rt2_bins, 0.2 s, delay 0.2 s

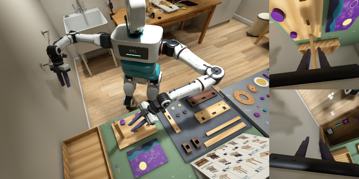R 396 -471 201, 34 0 -94, 0 100 0, 40. L 565 100 163, 51 -58 -63, 76 65 0, 28. Base. Camera 794 247 906, -54 -23 -81, -28 96 -8

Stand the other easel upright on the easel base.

0 128 128 128 128 128 128 175 111 170 127 148 145 130 199 128 128 128
